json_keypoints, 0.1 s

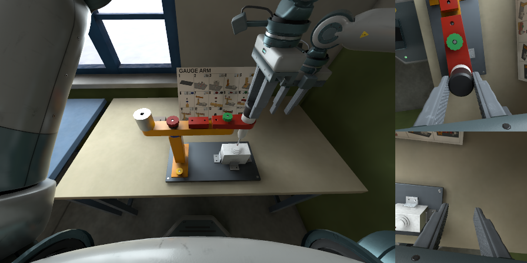R 531 -329 219, 0 0 -100, -3 -100 0, 46. L 431 -162 314, 0 0 -100, 100 1 0, 41. Base. Head 0 50. Camera 132 -3 566, 64 0 -77, 0 -100 0
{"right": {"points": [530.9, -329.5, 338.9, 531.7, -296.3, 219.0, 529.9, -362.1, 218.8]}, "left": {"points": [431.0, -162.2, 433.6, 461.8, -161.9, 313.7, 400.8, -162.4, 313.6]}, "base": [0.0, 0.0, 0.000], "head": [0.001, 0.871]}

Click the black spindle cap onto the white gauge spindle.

{"right": {"points": [530.8, -329.4, 338.9, 531.8, -296.3, 218.9, 530.0, -362.1, 218.8]}, "left": {"points": [430.4, -162.3, 432.7, 472.7, -162.0, 312.8, 388.6, -162.7, 312.6]}, "base": [-0.1, 0.0, 0.000], "head": [0.000, 0.871]}
